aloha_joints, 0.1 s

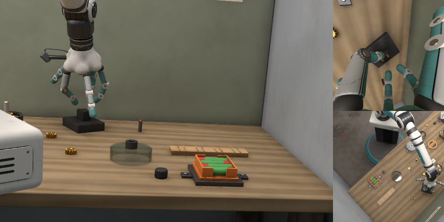R joints -44 52 67 0 43 47, 603 525 87, 22 21 -95, 97 -7 21, 41, tips 0 -29 147, 113 -37 129, 17 23 146, -17 23 147, -113 -37 129. Torso joints 695. Base. Camera -136 -694 372, 63 75 -21, 77 -63 7
[-0.769, 0.909, 1.163, -0.005, 0.758, 0.820, 0.26, 0.000, -0.029, 0.147, 0.113, -0.037, 0.129, 0.017, 0.023, 0.146, -0.017, 0.023, 0.147, -0.113, -0.037, 0.129, 0.695, 0.000, 0.000, 0.000]

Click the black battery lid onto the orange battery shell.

[-0.768, 0.926, 1.164, -0.006, 0.740, 0.820, 0.26, 0.000, -0.028, 0.146, 0.113, -0.037, 0.129, 0.017, 0.023, 0.146, -0.016, 0.023, 0.147, -0.113, -0.037, 0.129, 0.695, 0.000, 0.000, 0.000]
